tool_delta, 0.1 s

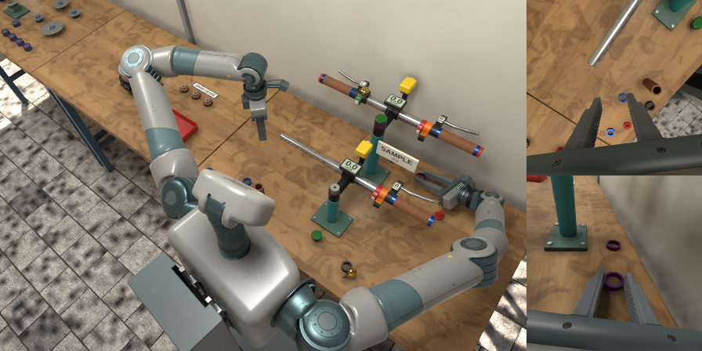R 456 1261 836, -52 42 74, 82 0 58, 35. L -99 1021 891, 0 100 0, 9 0 -100, 44. Base. Camera 1279, -8 82 57, 100 9 0

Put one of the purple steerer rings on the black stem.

R510500496500500500490 L500500500 B500500500
